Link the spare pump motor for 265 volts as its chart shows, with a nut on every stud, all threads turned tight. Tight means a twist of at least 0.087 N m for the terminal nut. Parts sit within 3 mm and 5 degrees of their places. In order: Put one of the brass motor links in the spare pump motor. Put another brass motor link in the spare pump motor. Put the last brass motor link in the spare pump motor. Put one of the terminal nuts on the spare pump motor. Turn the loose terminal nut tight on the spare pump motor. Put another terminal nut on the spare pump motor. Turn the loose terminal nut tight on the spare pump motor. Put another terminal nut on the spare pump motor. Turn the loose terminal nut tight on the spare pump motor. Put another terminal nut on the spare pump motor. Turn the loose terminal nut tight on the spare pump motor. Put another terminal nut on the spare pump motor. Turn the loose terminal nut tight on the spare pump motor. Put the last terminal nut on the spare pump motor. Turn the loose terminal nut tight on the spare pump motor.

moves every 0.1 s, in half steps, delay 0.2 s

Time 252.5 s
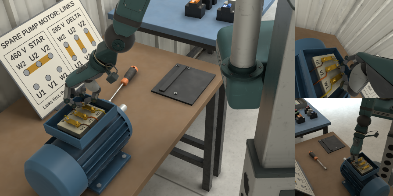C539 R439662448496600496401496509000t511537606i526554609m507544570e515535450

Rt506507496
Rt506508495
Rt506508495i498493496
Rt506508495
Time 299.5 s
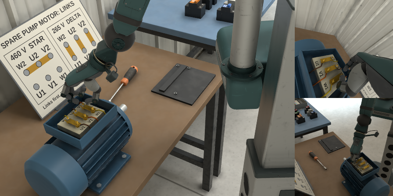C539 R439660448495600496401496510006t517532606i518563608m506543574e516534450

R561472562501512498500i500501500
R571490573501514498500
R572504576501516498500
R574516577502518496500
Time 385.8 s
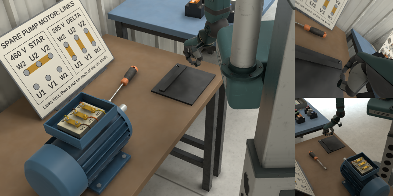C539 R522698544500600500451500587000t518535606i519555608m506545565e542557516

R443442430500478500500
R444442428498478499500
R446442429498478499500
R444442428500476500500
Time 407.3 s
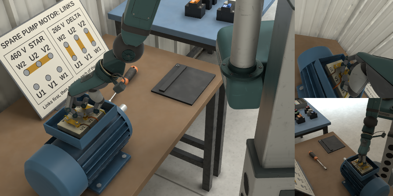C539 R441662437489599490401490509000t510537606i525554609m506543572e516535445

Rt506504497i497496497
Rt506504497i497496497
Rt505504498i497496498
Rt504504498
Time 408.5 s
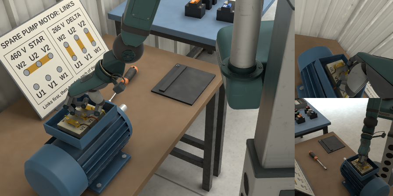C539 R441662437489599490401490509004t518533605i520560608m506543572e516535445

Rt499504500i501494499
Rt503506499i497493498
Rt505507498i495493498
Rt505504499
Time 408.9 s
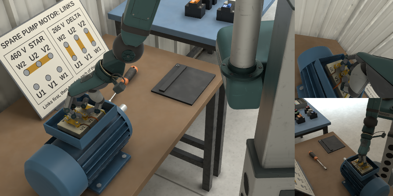C539 R441662437489599490401490509000t508535606i528556608m506543572e516535445

Ri497497499
Rt505504498
Rt505504498i497497498
Rt506504497
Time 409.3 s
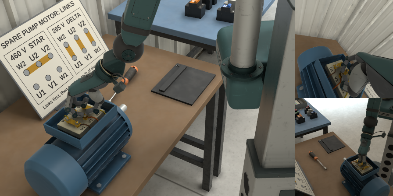C539 R441662437489599490401490509000t511536606i524554608m506543572e516535445

Rt506504497i497497497
Ri497496498
Rt505504498
Rt504504498
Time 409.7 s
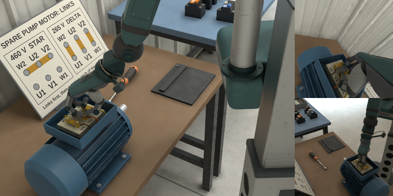C539 R441662437489599490401490509000t515536606i522555609m506543572e516535445

Rt502499499i499501499
Rt502498499i500504499
Rt500498499i500505499
Rt497498500i503504500
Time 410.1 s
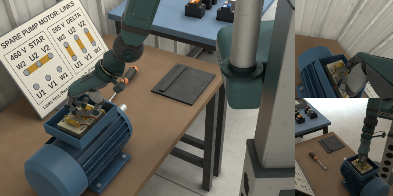C539 R441662437489599490401490509000t518535606i519556609m506543572e516535445

Rt493500500i507500500
Rt491501500i509497500
Rt492502500i506496500
Rt496503500i502495500
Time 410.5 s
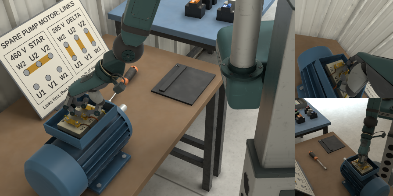C539 R441662437489599490401490509004t516533605i521560608m506543572e516535445

Rt501505500i498494499
Rt504507499i496493498
Rt505505499
hold
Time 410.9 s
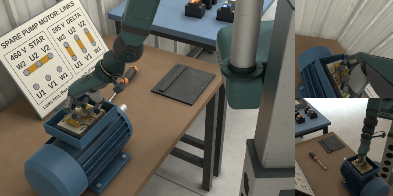C539 R441662437489599490401490509000t509536605i527555608m506543572e516535445

Rt505503498i497497498
Rt505503498i496497498
Rt506503498
Rt506504498i496497498
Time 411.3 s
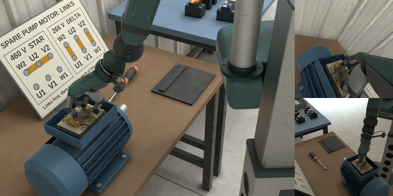C539 R441662437489599490401490509000t511537606i525554608m506543572e516535445

Rt506504498
Rt505505497
Ri499496498
Rt502500499i499501499
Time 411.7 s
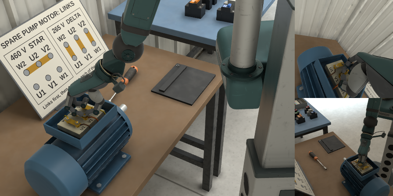C539 R441662437489599490401490509000t516535606i520555609m506543572e516535445

Rt502499499i499503499
Rt502497499i499505499
Rt499498500i501504500
Rt494499500i505502500
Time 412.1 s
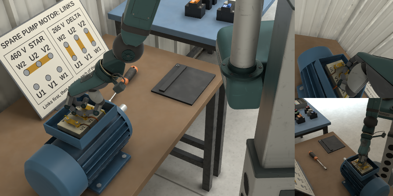C539 R441662437489599490401490509000t518535605i519557608m506543572e516535445

R500500500t491501500i509498500
Rt490502500i508496500
Rt494503500i504495500
Rt499504500i499494500
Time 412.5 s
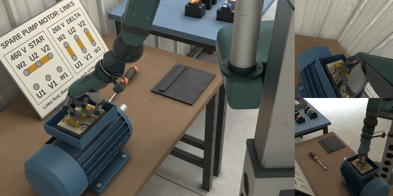C539 R441662437489599490401490509003t514533605i523560608m506543572e516535445

Rt504506499i496493499
Rt505506499i496494498
Rt505504499
Rt505504499i497497498
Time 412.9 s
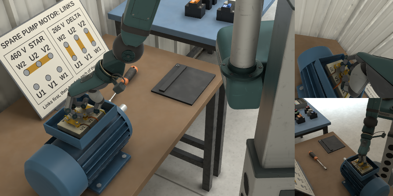C539 R441662437489599490401490509000t509537605i526553608m506543572e516535445

Rt506503498
Rt506503498i496497497
Rt506504497
Rt506504497i497496497
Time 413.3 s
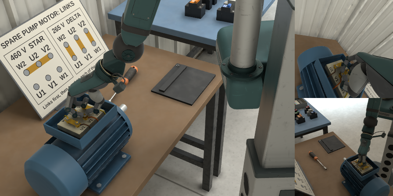C539 R441662437489599490401490509000t511537606i524554609m506543572e516535445

Ri498496498
Rt505504498
hold
Rt502499499i499502499
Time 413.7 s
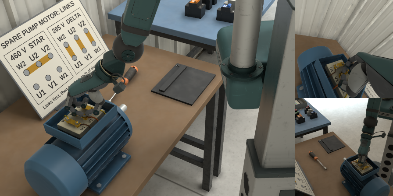C539 R441662437489599490401490509000t516535606i520556609m506543572e516535445

Rt502498499i499505499
Rt500498500
Rt496498500i503503500
Rt492500500i507499500
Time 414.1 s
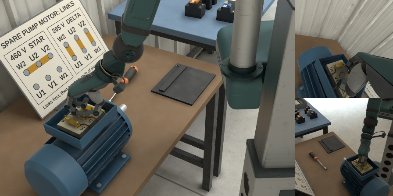C539 R441662437489599490401490509001t519535605i519557608m506543572e516535445

Rt490501500i509497500
Rt493503500i506496500
Rt498504500i502495499
Rt502506500i497494499
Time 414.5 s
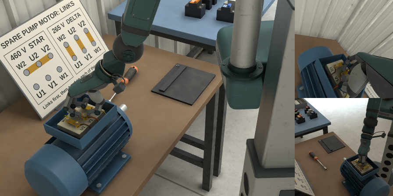C539 R441662437489599490401490509003t512534605i525559608m506543572e515535445

Rt505506499i496493498
hold
Rt504504498
Rt505504498i497497498
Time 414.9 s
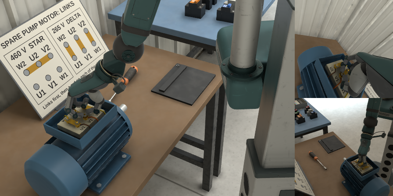C539 R441662437489599490401490509000t510537606i525554608m506543572e516535445

Ri496497498
Rt506504498
Ri496497497
Rt505504497i497496497
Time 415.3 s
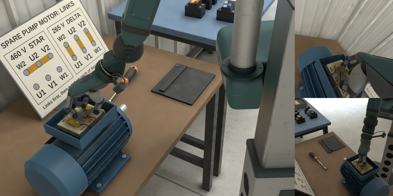C539 R441662437489599490401490509000t512536606i524554609m506543572e516535445

Rt504505497
Ri499496498
Rt502500499i499501500
Rt502498499i499504500
